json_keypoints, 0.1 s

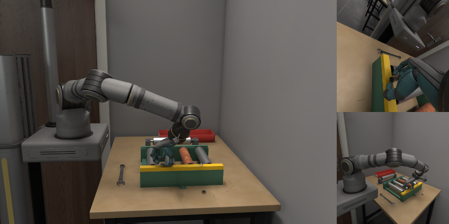R 407 -187 76, 1 -1 -100, -76 65 -1, 15, tips 14 20 91, 14 58 92, 5 37 62. Base. Camera 342 -1092 465, 9 97 -21, 100 -9 1
{"arm": {"points": [406.5, -186.0, 196.4, 420.3, -198.0, 76.5, 393.9, -175.2, 76.2], "thumb": [14.0, 20.2, 90.7], "index": [14.0, 58.5, 91.9], "middle": [5.0, 36.9, 61.8]}, "base": [0.0, 0.0, 0.000]}

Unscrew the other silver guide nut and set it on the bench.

{"arm": {"points": [407.9, -187.9, 197.0, 417.6, -202.0, 76.9, 397.6, -173.2, 77.0], "thumb": [14.1, 19.8, 90.7], "index": [13.7, 58.3, 91.9], "middle": [5.0, 36.9, 61.9]}}
